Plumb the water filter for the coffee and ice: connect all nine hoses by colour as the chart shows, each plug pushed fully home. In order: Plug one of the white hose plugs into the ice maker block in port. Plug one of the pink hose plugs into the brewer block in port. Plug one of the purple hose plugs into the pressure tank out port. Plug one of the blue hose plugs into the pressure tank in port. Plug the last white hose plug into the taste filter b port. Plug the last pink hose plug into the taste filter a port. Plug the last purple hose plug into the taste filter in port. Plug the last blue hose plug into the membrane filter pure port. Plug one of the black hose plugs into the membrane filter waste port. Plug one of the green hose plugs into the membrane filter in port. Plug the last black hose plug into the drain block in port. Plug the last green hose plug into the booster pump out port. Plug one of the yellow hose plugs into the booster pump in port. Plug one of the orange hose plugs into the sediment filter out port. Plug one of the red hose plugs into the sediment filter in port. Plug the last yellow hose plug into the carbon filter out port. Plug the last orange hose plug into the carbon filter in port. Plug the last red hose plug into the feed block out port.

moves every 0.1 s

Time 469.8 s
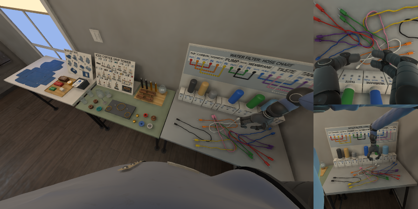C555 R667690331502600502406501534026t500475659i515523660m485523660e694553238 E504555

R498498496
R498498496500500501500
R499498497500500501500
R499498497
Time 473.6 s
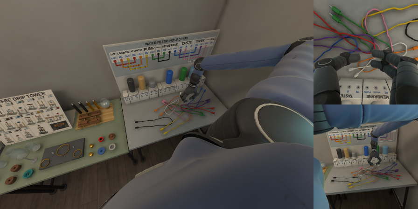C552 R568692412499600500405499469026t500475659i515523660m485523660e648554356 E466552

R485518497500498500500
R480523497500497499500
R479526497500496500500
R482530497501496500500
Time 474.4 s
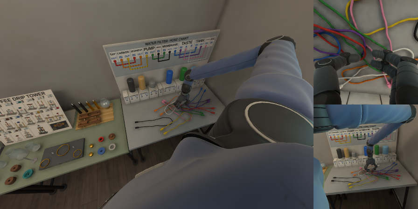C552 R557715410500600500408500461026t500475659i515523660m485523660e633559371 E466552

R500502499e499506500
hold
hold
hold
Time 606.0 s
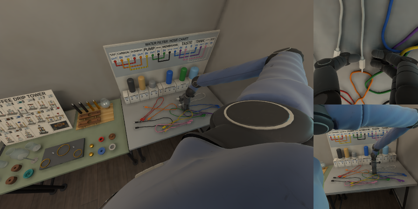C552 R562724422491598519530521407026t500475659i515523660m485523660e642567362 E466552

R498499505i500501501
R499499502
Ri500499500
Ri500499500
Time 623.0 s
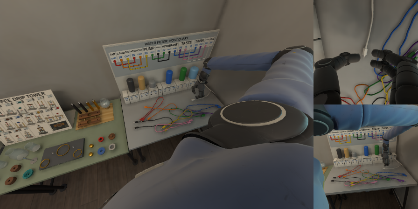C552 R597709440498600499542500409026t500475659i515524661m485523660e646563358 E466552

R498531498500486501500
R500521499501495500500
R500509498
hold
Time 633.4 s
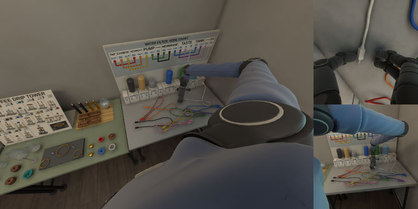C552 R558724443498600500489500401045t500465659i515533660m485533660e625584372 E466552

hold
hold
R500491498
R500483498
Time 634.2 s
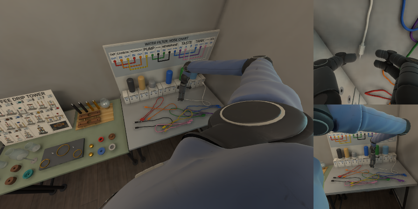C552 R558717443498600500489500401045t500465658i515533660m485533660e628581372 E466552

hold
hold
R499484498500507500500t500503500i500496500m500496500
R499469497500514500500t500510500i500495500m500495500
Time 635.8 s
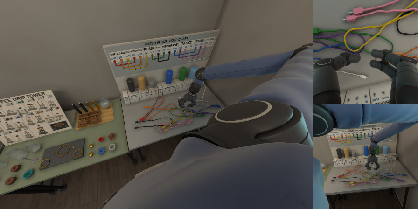C552 R563701397491600505400491504025t500475658i515523660m485522660e652557351 E466552

R505499455500531503500
R505499456500531502500
R505499456501531502500
R504501458501531502500
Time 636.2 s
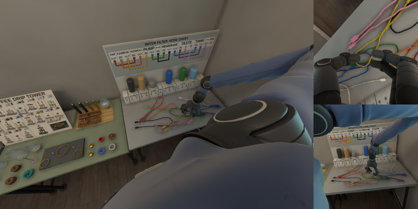C552 R566701378492599510414488550025t500475658i515523660m485523660e657549346 E466552

R504507463501531503500
R503515472502531502500
R501525483502530501500
R500531493501528501500
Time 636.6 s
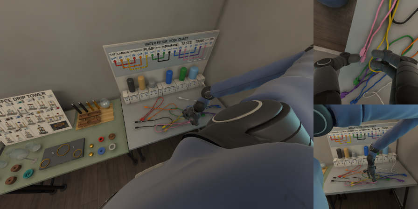C552 R567710368496599515447485584025t500475658i515523660m485523660e657551347 E466552

R500527497501522501500
R500519498501515501500
R500509498501508500500
hold
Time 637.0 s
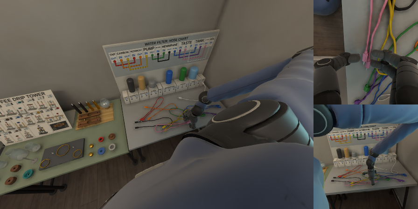C552 R567717367498599516465484592025t500475658i515523660m485523660e654559349 E466552

hold
R499498499
hold
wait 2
R498498499
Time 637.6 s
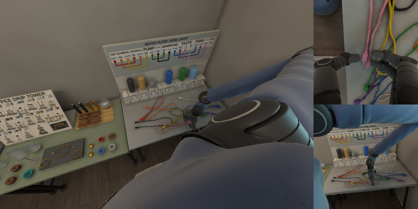C552 R567717367498599517465484592025t500475658i515523660m485523660e654559349 E466552

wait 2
R500499499
hold
R500500499
R501502499500502500500
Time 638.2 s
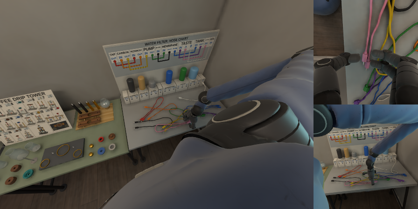C552 R567717368498599517465484592025t500475658i515523660m485523660e654559349 E466552

R502503499
R502503499501502501500
R502504499501503501500
R501504499500502500500
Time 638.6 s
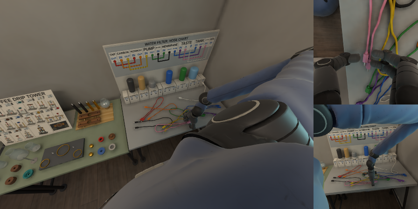C552 R568719368498599517468483593025t500475658i515523660m485523660e654560349 E466552

R500504499
R500504499
R500504498
R499504498
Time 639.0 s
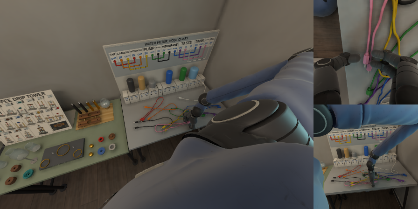C552 R568722368498599517469484594025t500475658i515523660m485523660e653562350 E466552

R499504498
R500504499
R500504499
R500505499m500501501
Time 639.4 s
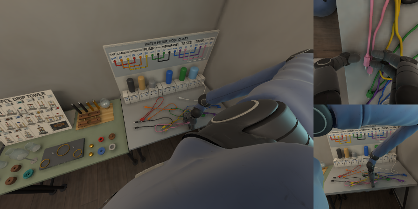C552 R568724368498599517469483594025t500475658i515523660m485522659e653563350 E466552

R500498499m500502502
Rt500500501
Rm500502502
R500499500
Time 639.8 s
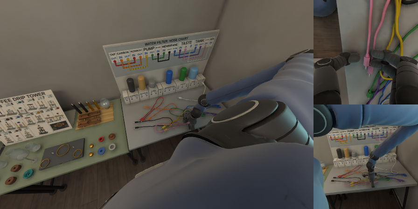C552 R568724368498599517469483594025t500475659i515523660m485523659e653563350 E466552

Rm500502502
hold
R500499498500501500500
R501498495500503500500
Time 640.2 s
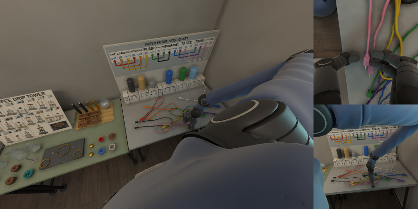C552 R568724368498599517469483594026t500475659i515523660m485523660e653563350 E466552

R502498491500505500500
R502499489500505500500
R501499489500506500500
R501498489500506500500m500499499
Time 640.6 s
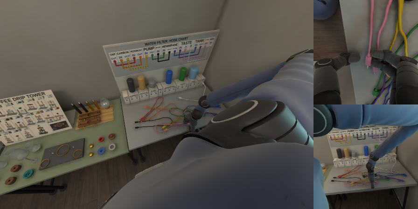C552 R569724364500599517477483596026t500475659i515523660m485525661e653563350 E466552

R501498489500505500500
R501499489500505500500
R500499490500505500500
R500499493500503500500
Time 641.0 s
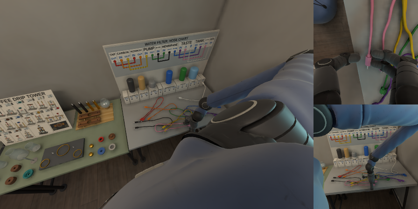C552 R569724360501599517484484597026t500475659i515523660m485524660e653563350 E466552

hold
R499498499
hold
hold
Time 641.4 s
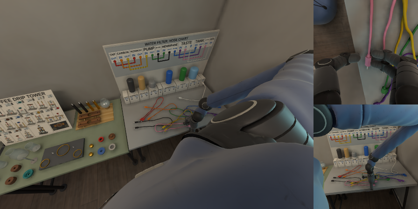C552 R569724359501599517486484598026t500475659i515523660m485524660e653563350 E466552

hold
hold
R500496499
R500494499
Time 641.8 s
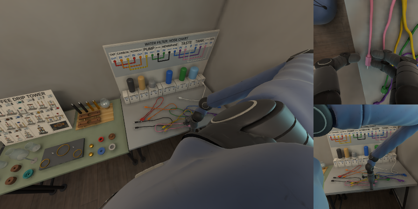C552 R569723359501599517486484598026t500475659i515523660m485524660e653563350 E466552

R500493499
R499493499
R499493499
R500495499498497499500
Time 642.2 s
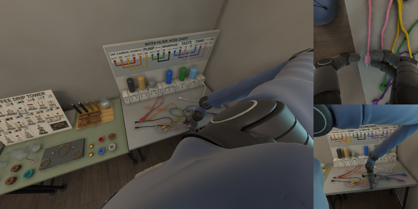C552 R569720359501599516485484598026t500475659i515523660m485524660e654561349 E466552

R501498501493492499500
R501500503490489498500
R501500504489487497500
R500500503492490498500
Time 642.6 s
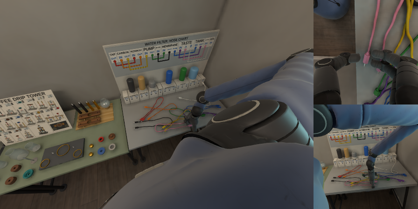C552 R570721360502600504470497595026t500475659i515523660m485524660e653563351 E466552

R500502501496496499500
R500503499
R500504499
R500504499
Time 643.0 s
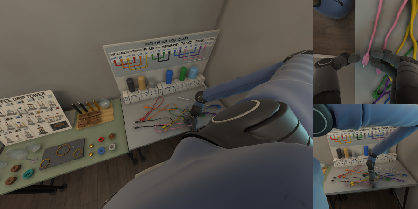C552 R570723361503600501466500594026t500475659i515523660m485524660e652565352 E466552

R499504499
R499504498
R499505498
R500505499
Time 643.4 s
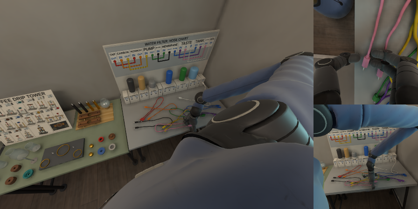C552 R570725360503600501466500594026t500475659i515523660m485524660e651567352 E466552

R500504499
R500498499
R500498499
hold
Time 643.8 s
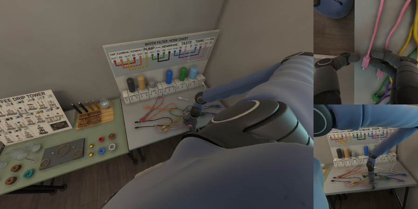C552 R570725361503600501466500594026t500475659i515523660m485524660e651567352 E466552

hold
Rm500499500
hold
R500499499t500505500i500496501m500495500
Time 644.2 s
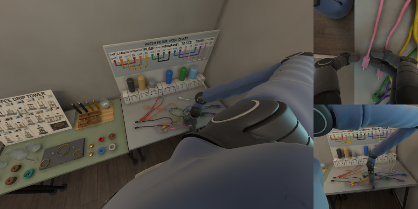C552 R570725361503600501466500594025t500475659i515523660m485523660e651567352 E466552

hold
Rt500505500i500495500m500495500
Rt500503500i500495500m500495500
Rt500503500i500495500m500495500
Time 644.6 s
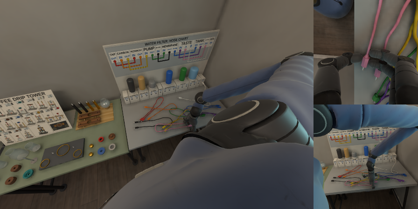C552 R570725361503600501466500594015t500480659i515518660m485518660e651566352 E466552

Rt500503500i500495500m500495500
Rt500499500i500495500m500495500
R500500498i500495500m500500499
R500501498i500494499m500500499
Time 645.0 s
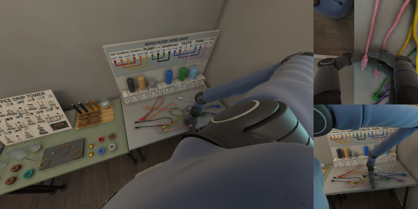C552 R570725361503600501466500594012t500480659i515513660m485516660e651566352 E466552

Ri500494499
hold
Ri500495500
R500501498i500495500
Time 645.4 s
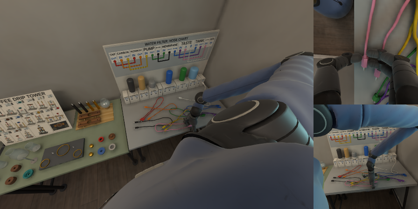C552 R570725361503600501467500594011t500479659i515510660m485516660e651566352 E466552

Ri500495500
Rt500503499i500498499
Rt500509496i500494497m500495498
Rt500514493i500490494m500491496
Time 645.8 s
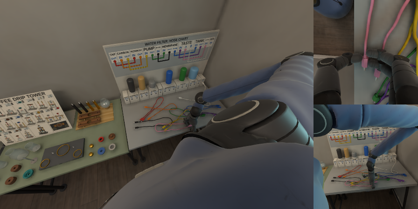C552 R570725361502600501467500594010t500480659i515510660m485516660e651566352 E466552

Rt500515491i500488493m500488494
Rt500514492
hold
hold
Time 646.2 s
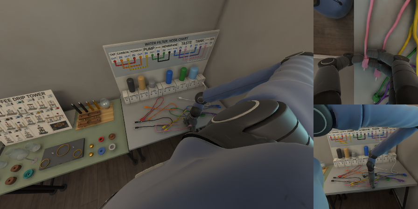C552 R570725361503600501466500594007t500483657i515510660m485515659e651566352 E466552

hold
hold
hold
R499486499499498500500
R497470500499495500500
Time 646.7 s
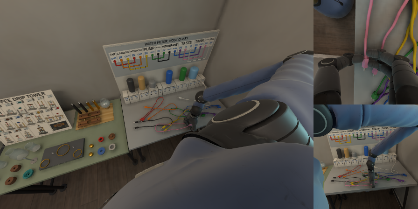C552 R570723361502600501465500594007t500483657i515510660m485515659e652565352 E466552

R491456503499492499500
R487446507498490499500t500511495i500488494m500490495
R485442510497488498500t500513494i500487493m500489495
R483443514497486498500
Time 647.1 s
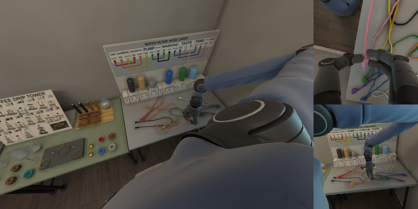C552 R564698365504600499449503586007t500484657i515510661m485515660e653557350 E466552

R481447523499485500500m500488494
R481452531500485502500
R482457537502485504500
R485460541504484505500
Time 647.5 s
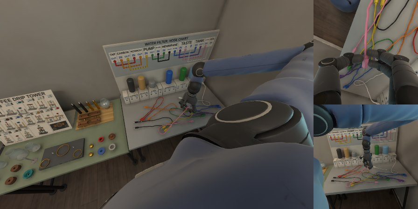C552 R558680377500600501433500574006t500484657i515510661m485515660e654553350 E466552

R493465546504483504500
R505474547504483502500
R520487547503484499500
R533497545501484496500
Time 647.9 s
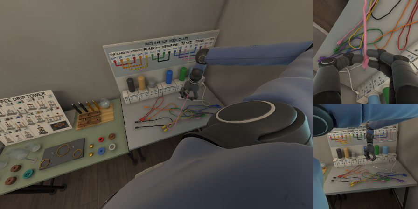C552 R562670401497600505414495551006t500484657i515510661m485515660e655550349 E466552

R539503543500485495500
R541504542501485495500
R541505541501486494500
R541505542501486494500
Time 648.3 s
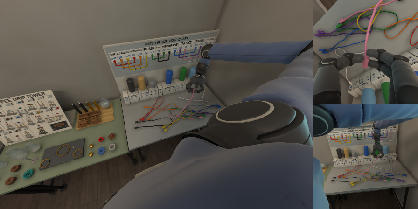C552 R580672421503600504405502530006t500484657i515510661m485515660e654550349 E466552

R541505542501485493500
R540506541501485493500
R540511539500485492500
R540517537499485491500
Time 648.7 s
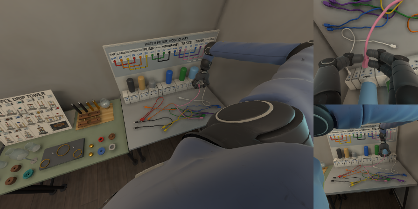C552 R596676437510599505401510510006t500484657i515510661m485515660e651555353 E466552

R539523534498486489500e483525518
R538529530498486489500
R537531530499485491500
R537533528501485493500
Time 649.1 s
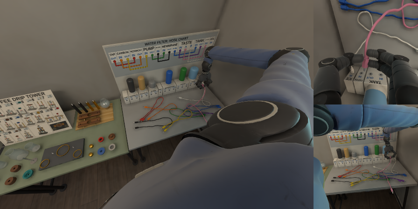C552 R616691454523597505404523484006t500484657i515510661m485515660e644565359 E466552

R533533531502486494500
R526534535502488495500
R511533538502491496500
R499531539503494497500
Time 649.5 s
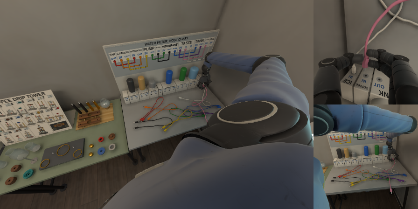C552 R625705469527596509409528470006t500484657i515510661m485515660e635577366 E466552

R492523532503496497500
R492514522
R495505510
hold
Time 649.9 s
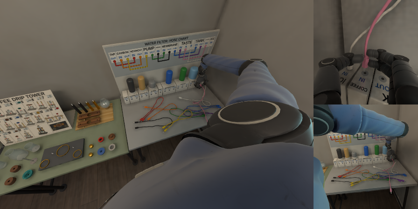C552 R623713479528595511411530467006t500484657i515510661m485515660e625585372 E466552

hold
Rt500511494i500487493m500489494
R499499499t500510495i500488493m500490495
Rt500509496i500490494m500491495
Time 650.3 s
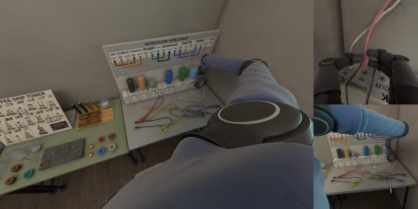C552 R623713479529595512411531467006t500484657i515510661m485516660e625585372 E466552

hold
Ri500489494m500490495
Rm500491495
Rt500510495m500490495
Rt500509496m500491495
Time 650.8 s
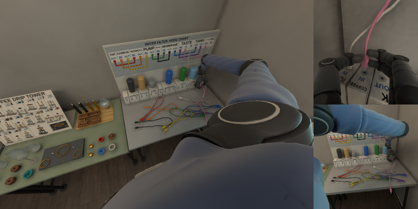C552 R623713479529595512411531467007t500484657i515510661m485516660e626585372 E466552

hold
hold
R499499500499499500500m500490495
R499499502498498499500m500491495
